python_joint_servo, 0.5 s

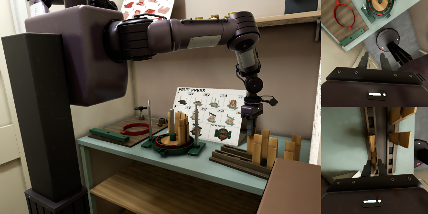R joints 96 50 -126 66 -62 16 -149, 543 -438 138, 0 0 -100, -98 22 0, 20. L joints 158 39 -115 127 -76 53 135, 332 136 480, 0 0 -100, -63 -78 0, 34. Torso joints 854. Base. Camera -444 -628 495, 81 54 -23, 54 -84 -5
right.servo_j([1.676, 0.872, -2.204, 1.148, -1.081, 0.276, -2.595])
right.gripper.move(0.020)
left.servo_j([2.761, 0.675, -2.000, 2.223, -1.325, 0.926, 2.355])
left.gripper.move(0.034)
torso.move(0.854)
base.move(0.000, 0.000, 0.000)

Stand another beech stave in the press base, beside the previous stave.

right.servo_j([1.675, 0.869, -2.204, 1.144, -1.081, 0.279, -2.596])
right.gripper.move(0.000)
left.servo_j([2.760, 0.673, -2.001, 2.221, -1.325, 0.926, 2.353])
